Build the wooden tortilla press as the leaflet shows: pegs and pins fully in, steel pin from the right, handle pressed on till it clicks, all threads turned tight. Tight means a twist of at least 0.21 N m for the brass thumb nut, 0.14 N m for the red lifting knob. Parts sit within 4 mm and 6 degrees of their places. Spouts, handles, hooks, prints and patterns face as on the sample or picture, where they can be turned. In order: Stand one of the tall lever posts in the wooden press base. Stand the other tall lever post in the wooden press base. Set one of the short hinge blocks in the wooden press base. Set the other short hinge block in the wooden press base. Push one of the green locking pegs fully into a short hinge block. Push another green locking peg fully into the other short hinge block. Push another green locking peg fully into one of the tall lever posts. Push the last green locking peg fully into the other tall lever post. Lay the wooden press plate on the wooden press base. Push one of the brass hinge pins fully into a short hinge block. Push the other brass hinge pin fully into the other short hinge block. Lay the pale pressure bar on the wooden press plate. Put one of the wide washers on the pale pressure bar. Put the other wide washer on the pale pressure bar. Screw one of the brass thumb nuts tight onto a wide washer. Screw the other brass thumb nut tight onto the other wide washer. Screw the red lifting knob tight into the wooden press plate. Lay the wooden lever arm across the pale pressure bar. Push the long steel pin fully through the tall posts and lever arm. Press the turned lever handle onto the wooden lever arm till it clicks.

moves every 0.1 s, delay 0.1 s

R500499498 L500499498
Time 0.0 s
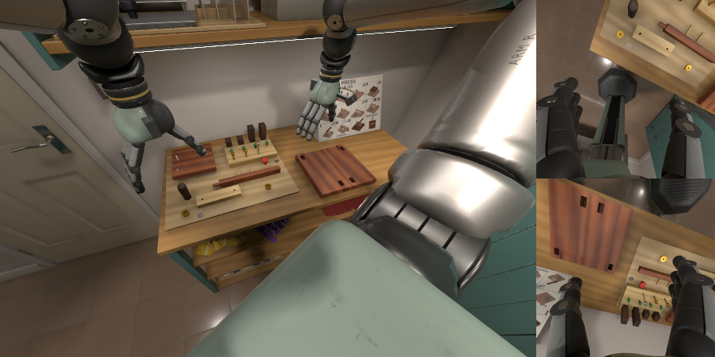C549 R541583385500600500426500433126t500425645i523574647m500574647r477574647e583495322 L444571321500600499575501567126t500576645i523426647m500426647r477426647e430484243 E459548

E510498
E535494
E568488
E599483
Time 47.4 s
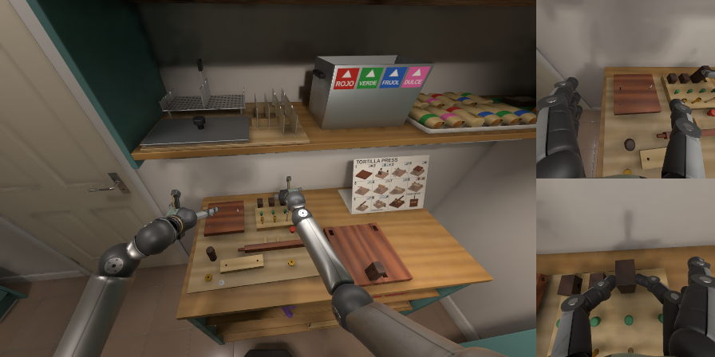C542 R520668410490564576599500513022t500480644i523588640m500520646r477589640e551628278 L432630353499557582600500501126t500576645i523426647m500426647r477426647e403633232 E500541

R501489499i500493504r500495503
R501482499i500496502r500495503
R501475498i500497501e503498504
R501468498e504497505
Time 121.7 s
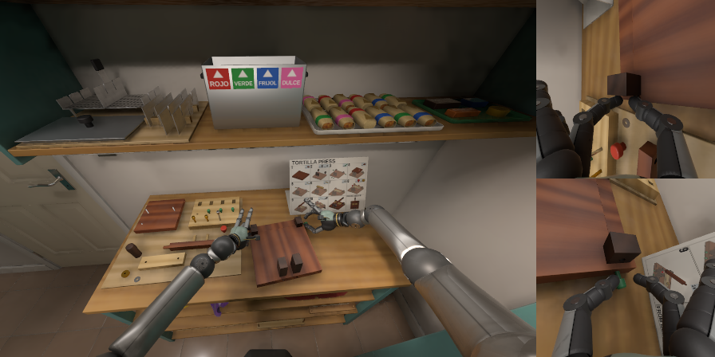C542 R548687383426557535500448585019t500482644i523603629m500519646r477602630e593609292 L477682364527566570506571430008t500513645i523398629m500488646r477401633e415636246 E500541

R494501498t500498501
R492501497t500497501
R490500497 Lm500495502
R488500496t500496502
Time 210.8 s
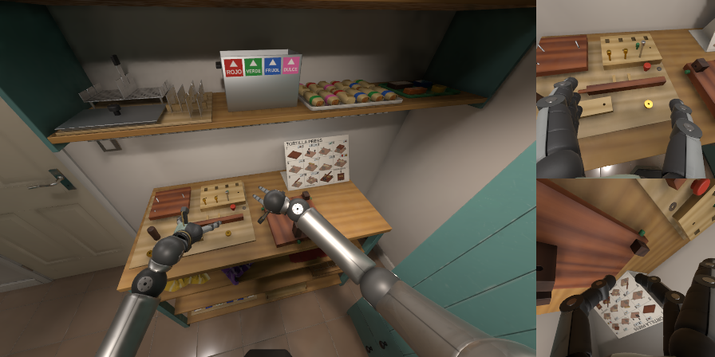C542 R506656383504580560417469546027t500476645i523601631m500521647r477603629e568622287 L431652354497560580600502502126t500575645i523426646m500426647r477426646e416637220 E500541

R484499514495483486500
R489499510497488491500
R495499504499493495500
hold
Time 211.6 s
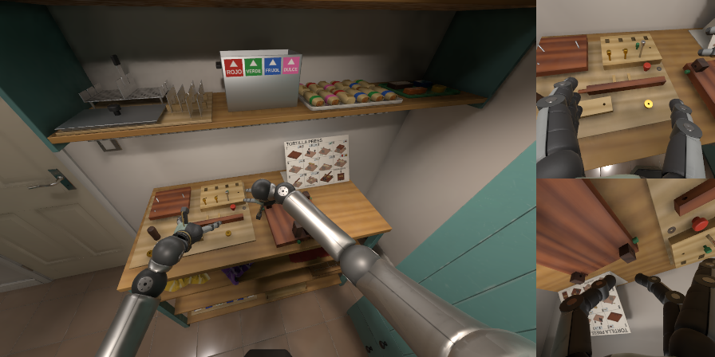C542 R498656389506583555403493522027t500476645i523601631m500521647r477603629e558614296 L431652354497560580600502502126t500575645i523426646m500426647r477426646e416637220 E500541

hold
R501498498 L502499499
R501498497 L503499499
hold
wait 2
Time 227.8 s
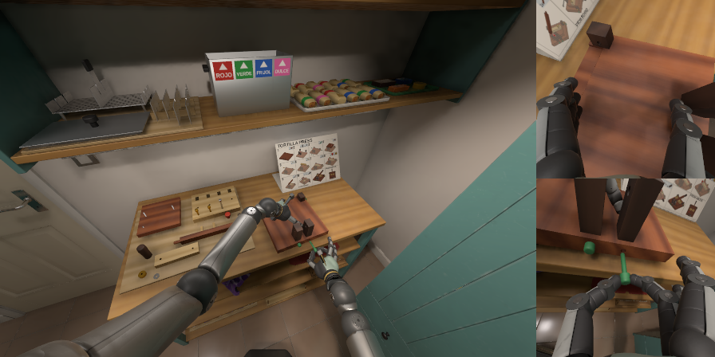C542 R554691346491549587588463530008t500486644i523578645m500512646r477579645e562638208 L526680388548575546560510421126t500575645i523426646m500426647r477426646e456622284 E500541

L499503498501500500500
hold
L499499499
hold
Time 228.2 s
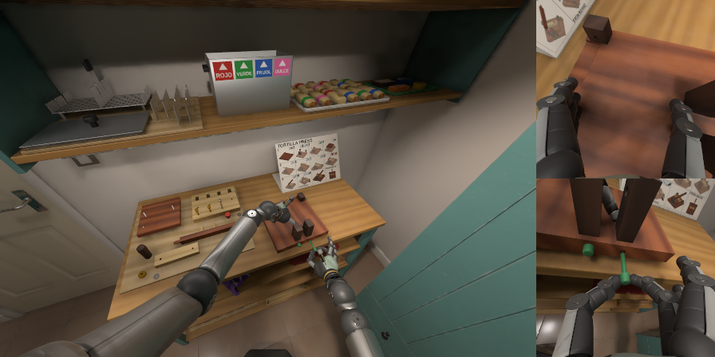C542 R553691346491549587588463530008t500486644i523578645m500512646r477579645e562638208 L526682388548574547560511421126t500575645i523426646m500426647r477426646e456623284 E500541

hold
L499502499
L499505499
L500507498
L500510498
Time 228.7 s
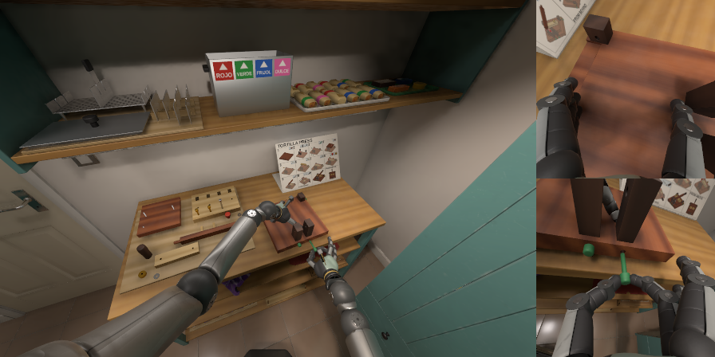C542 R553691346491549587588463530008t500486644i523578645m500512646r477579645e562638208 L526682388548574547560510421126t500577644i523426646m500426647r477426646e456622284 E500541

R500500500 L500512498t500498501
L500514497
L500515497
L500516497t500497502
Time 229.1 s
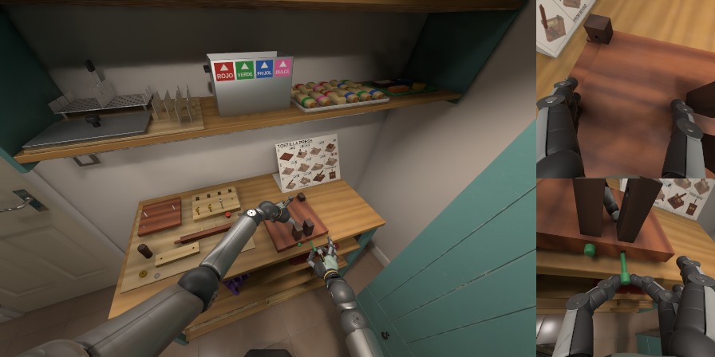C542 R554691347491549587588463529008t500486644i523578645m500512646r477579645e562638210 L526683390549573547560510421126t500577644i523426646m500426647r477426646e457622286 E500541

Lr500500501
hold
Lt500496502
hold
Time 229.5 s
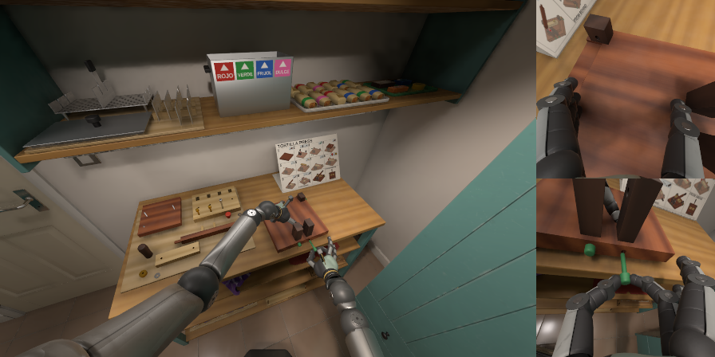C542 R554691347491549587588463529008t500486644i523578645m500512646r477579645e562639210 L526683390549573547561510421126t500577645i523426646m500426647r477426647e457622287 E500541

Lt500496501
R501501503499500501500 L500517497
R502501505 Lr500501500
R501501506
R500501505 Lr500501500
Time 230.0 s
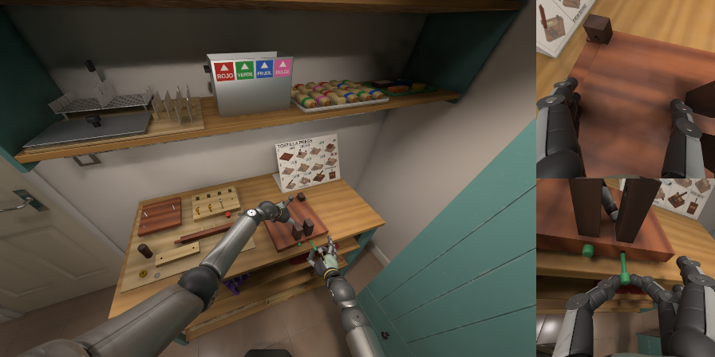C542 R554691348491549587589464530008t500486644i523578645m500512646r477579645e563639211 L527683390549573547560509421126t500577644i523426646m500426647r477425647e457622287 E500541

R499500504
R499500504 Lt500495502
R499500505 Lr500502500
R499500505
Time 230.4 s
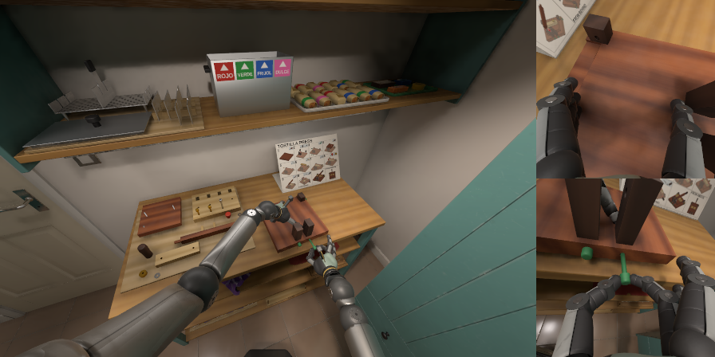C542 R554692349491549586589464530008t500486644i523578645m500512646r477579645e562639212 L527683390550573546560509421126t500577644i523426646m500426647r477425646e457622287 E500541

R498500506 L500517498
R498500506 Lt500494502r500502501
Lr500503502
hold
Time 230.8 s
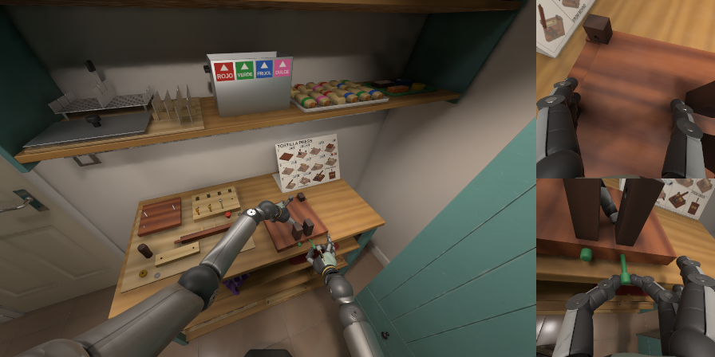C541 R553692350491550586589464530008t500486643i523578645m500512646r477579645e562639214 L526683390550573546560509421126t500576644i523426646m500426647r477425646e457621287 E500541

Lt500494503
L500518498
Lr500504502
Rt500519491m500469482
Rt500507498m500488496 Lt500493503
R499500504t500499500m500500501
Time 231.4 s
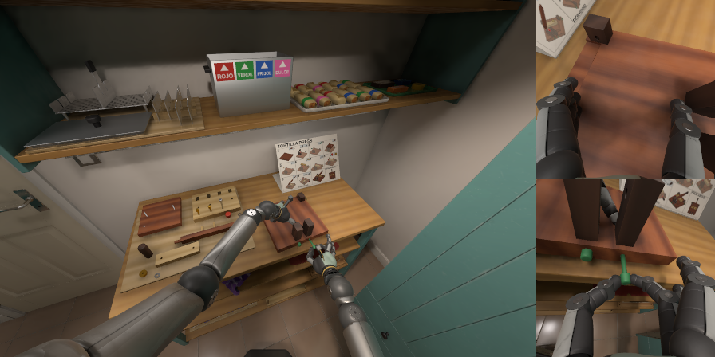C541 R553692350491550586589464530009t500486644i523578645m500512646r477579645e562639214 L526683390550573546560509421126t500576645i523426646m500426647r477425646e457621287 E500541

R500500503m500501500 Lr500504502
hold
R501501502t500499500
R501501500t500497499m500501499
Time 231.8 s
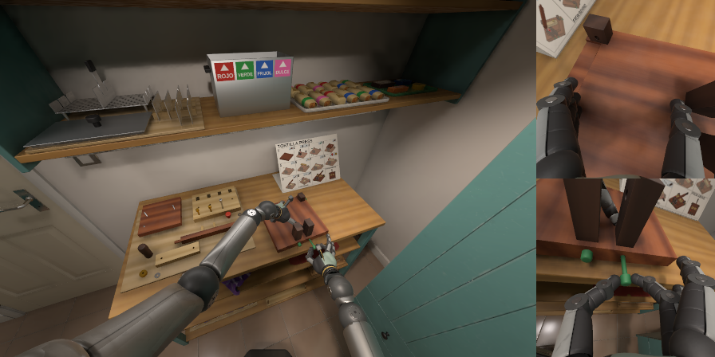C542 R553691351491549587588464530013t500484644i523578645m500515647r477579645e562639214 L527683390549573547560509421126t500576645i523426646m500426647r477425647e457621287 E500541

R503501497m500502499 Lt500492503
R504501494 Lr500504502
R505501491t500499500i500503499r500503499 Lr500505501
R506501489t500499501i500513493m500502501r500513493
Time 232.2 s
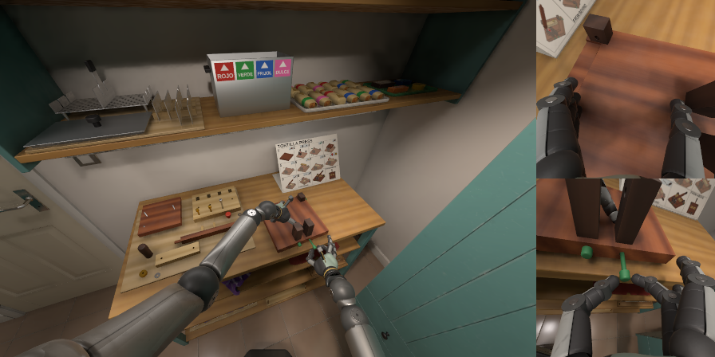C542 R554691348491549587588464530017t500481643i523578645m500516646r477579645e563639212 L527683390549573547560509421126t500576645i523426646m500426647r477425647e457622287 E500541

R509500492i500516491m500502501r500517489
R511498496t500499502i500515490r500514490 Lt500491503
R512496502t500499501i500513491r500511491
R512496505i500509493m500501500r500508494
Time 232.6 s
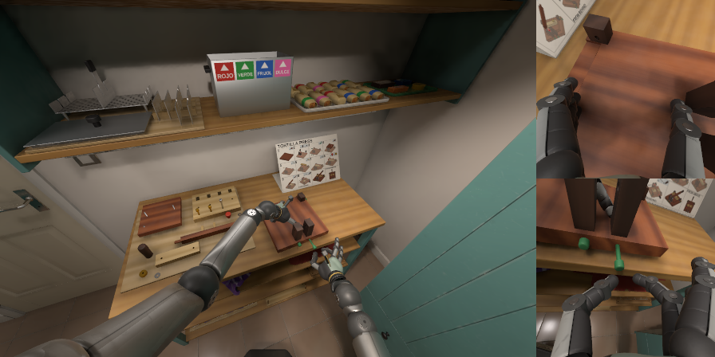C542 R558690345491549587588464530020t500480645i523594636m500518646r477595635e565638208 L527683390550573546560509421126t500577645i523426646m500426647r477425646e457621287 E500541

R508498504i500506495r500505496 Lr500506503
Rr500503498
Ri500504497 Lt500490503
Ri500503498
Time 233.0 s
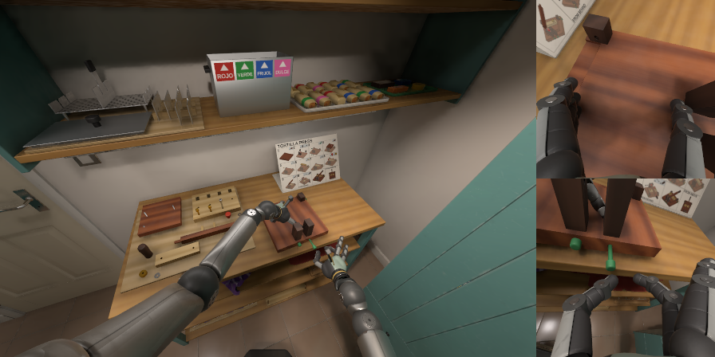C542 R560689346491549587589464530021t500480645i523599632m500519646r477603629e567638209 L527683390550573546560509421126t500576644i523426646m500426647r477425646e457621287 E500541

R500501502i500503497 Lr500507503
Rr500501499 Lt500490504
R501501503i500502498
R501502504 Lr500508503
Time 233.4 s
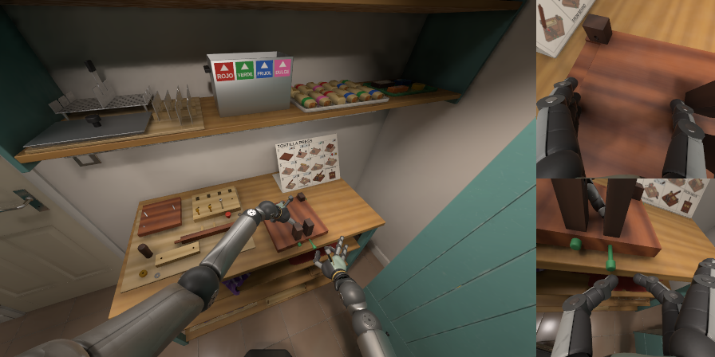C542 R560689346491549587588464530021t500480645i523600631m500519646r477601630e567638209 L527683390550573546560509421126t500576644i523426646m500426647r477425646e457621287 E500541

hold
R501502502
Rr500502498 Lr500508503
Lt500489505
R500501502
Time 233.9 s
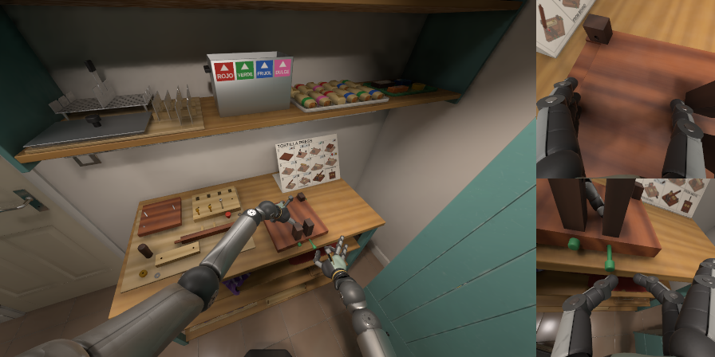C542 R561690347491549587588464530021t500480645i523601631m500519646r477601631e567638210 L527683390550573546560509421126t500576644i523426646m500426647r477425646e457621287 E500541

R499500503 Lr500509503
R498499505
R498499506 Lt500489504
R498500506
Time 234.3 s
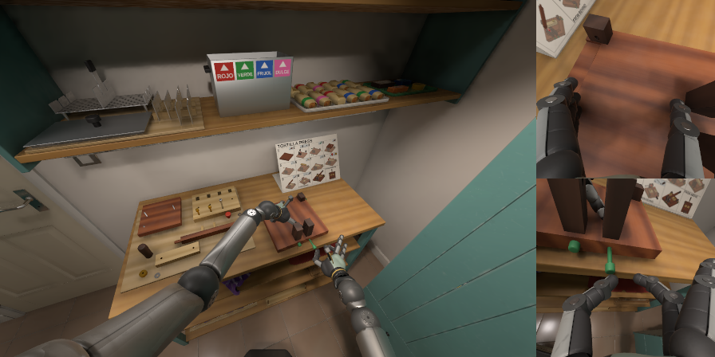C542 R560689348491549587588464530021t500480645i523601631m500519646r477601631e566638210 L527683390550573546560509421126t500576645i523426646m500426647r477425646e457621287 E500541

R498501506t500499500
R498500508
R497499510t500498501
R496499511 L500518498t500489503r500510503
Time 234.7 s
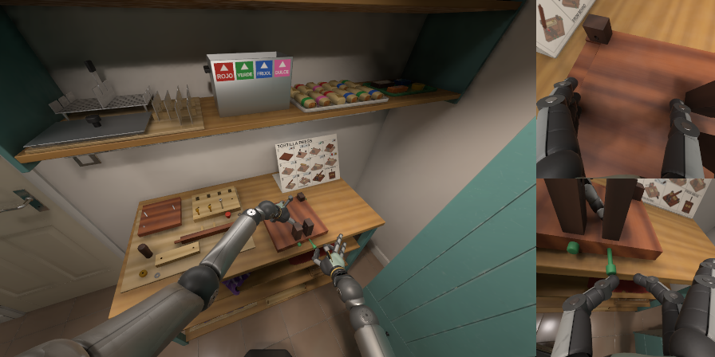C541 R560690349491550586588464530019t500482644i523601631m500519646r477601631e566639212 L526683390550573546560509421126t500576645i523426646m500426647r477425646e457621288 E500541

R495499511t500496502
R495500510t500495502
R495500510t500494503 Lr500511504
R495500511t500493503
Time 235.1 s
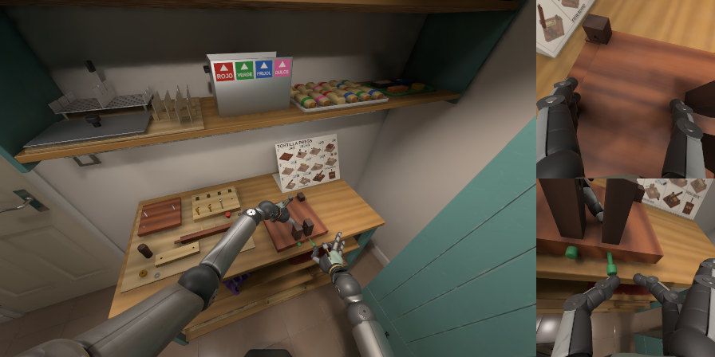C541 R559689351491550586588464530018t500483643i523601630m500519646r477601631e565639214 L526683390550573546560509421126t500576644i523426646m500426647r477425646e457621288 E500541

R495500511t500492503 Lr500512504
R496500511
R496499511
R496499512t500494502 Lt500488504r500513504
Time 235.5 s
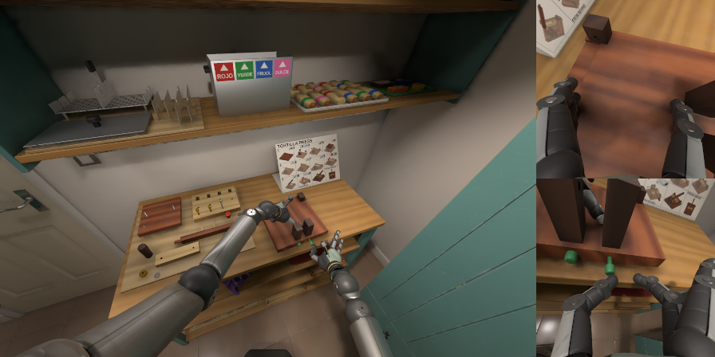C541 R558689353491550586588464530022t500479645i523601630m500519646r477601631e565640216 L526683390550573546560509421126t500576644i523426646m500426647r477425646e457621288 E500541

R496500511
R495500511 Lt500488505r500513505
R495500511
R495500512t500496501 Lr500514505
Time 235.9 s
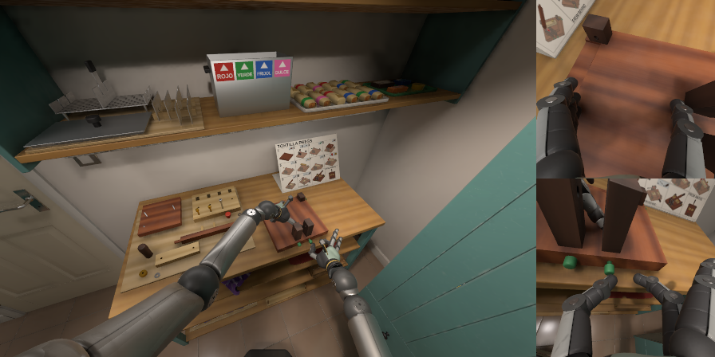C541 R557689355491550586588464530022t500479645i523601630m500519646r477601631e564640218 L526683390550573546560509421126t500576645i523426646m500426647r477425646e457621288 E500541

R496500512
R496500512
R496499512 Lt500488504
R495499514t500495502
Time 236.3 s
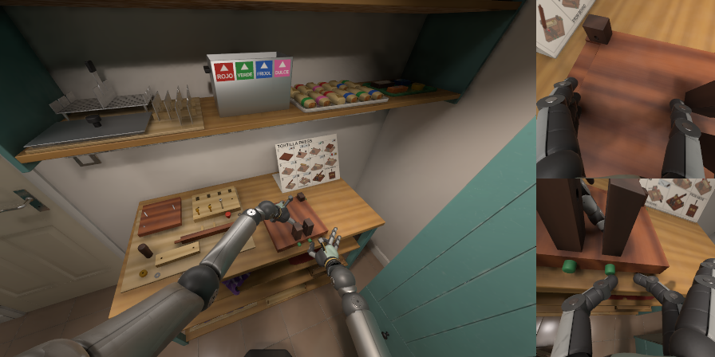C541 R556690357490550586588464531021t500480644i523601630m500519646r477601631e564641220 L526683390550573546560509421126t500576645i523426646m500426647r477425646e457621288 E500541

Lt500488504r500514505
R500502503500500500500t500494503 L500519499
Lr500515505
hold
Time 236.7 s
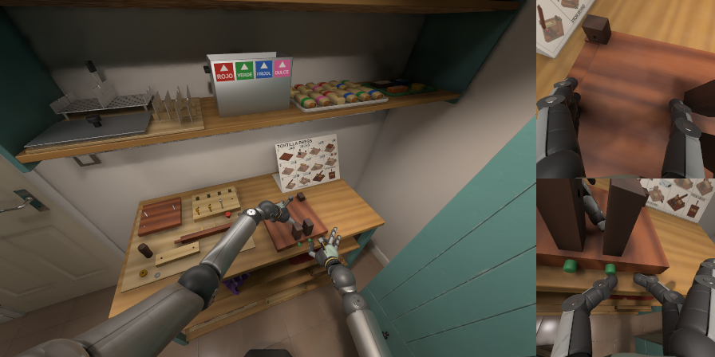C541 R556690356490551586588464532023t500477646i523601630m500519646r477601631e564641220 L527683390550573546560509420126t500575645i523426646m500426647r477426647e457621288 E500541

Rt500499501 Lr500514504
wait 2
R500498503t500499500 L499517498r500513504
R501494500m500502500 L499514498
R502487497t500498500m500503500 L499505498
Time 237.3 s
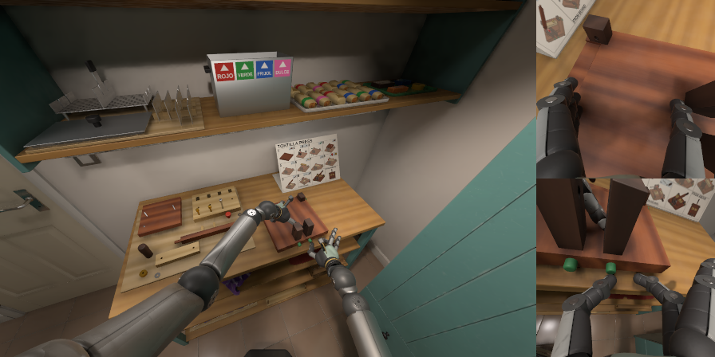C541 R556690356490551585588464532024t500477646i523601630m500519646r477601631e564640219 L527683390550573546560510421126t500576645i523426646m500426647r477426647e457621287 E500541

R503482493t500498499 L499495498
R503482493t500500499 L500483498
R501485494 L501474498t500497501r500506501
R500492495 L499476498t500507498r500492498
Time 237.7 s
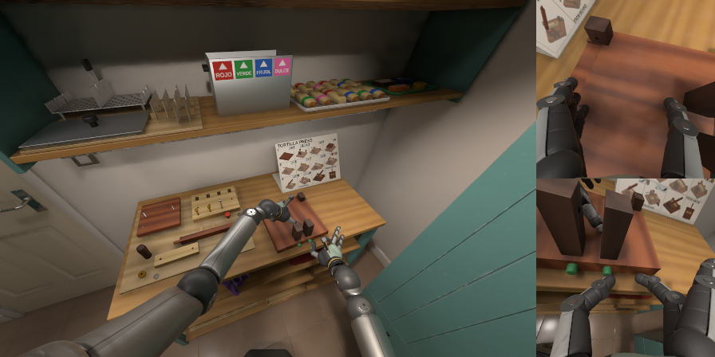C542 R557683352490551586588465531028t500476645i523602630m500521647r477601631e565639213 L526680388548575546560510421123t500566648i523426646m500426647r477437650e456623283 E500541

L498484498t500509497r500488497
L499492499t500508497r500489497
Lt500505498
hold
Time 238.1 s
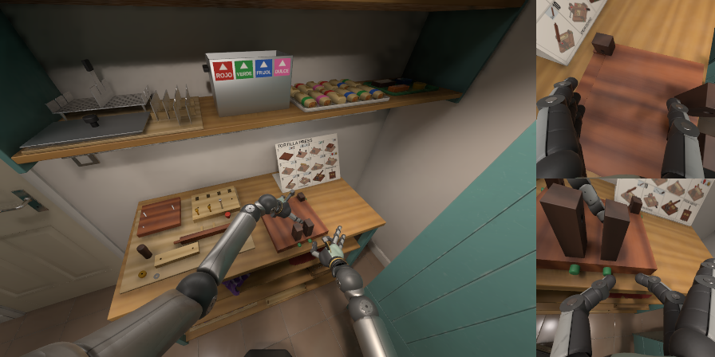C542 R557681352490551586588465531027t500476645i523602630m500522647r477601631e565639213 L526673388548574547560511421126t500573646i523426646m500426647r477428648e456624283 E500541

Lr500499499
hold
hold
R499499498
R499498497
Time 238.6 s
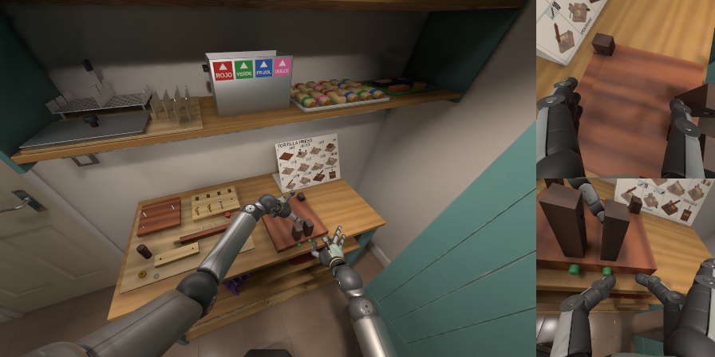C542 R557681352490551586588464531027t500476645i523602630m500522647r477601631e565639212 L526673388548574547560511421126t500576645i523426646m500426647r477426647e456624283 E500541

R499498496 L500499498
L500499498
hold
hold
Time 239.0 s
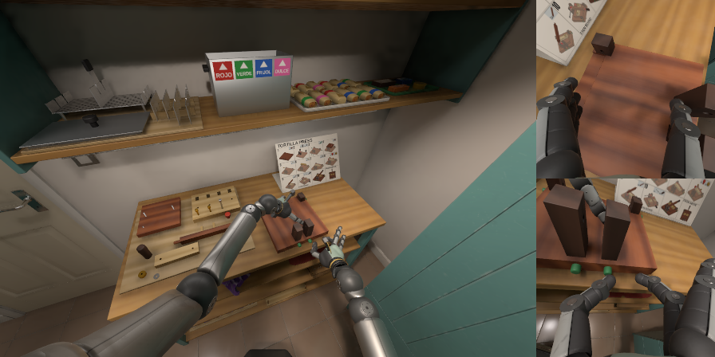C542 R557681351490551586588464531027t500476645i523602630m500522647r477601631e565639211 L526673388548574547560511421126t500576645i523426646m500426647r477426647e456624283 E500541

Rt500498501i500500499m500503501r500501499
Rt500485505i500494505m500515504r500494505
Rt500470505i500487510m500533504r500487510
Rt500457500i500482511m500540500r500481512
Rt500460496i500485509m500537496r500484509
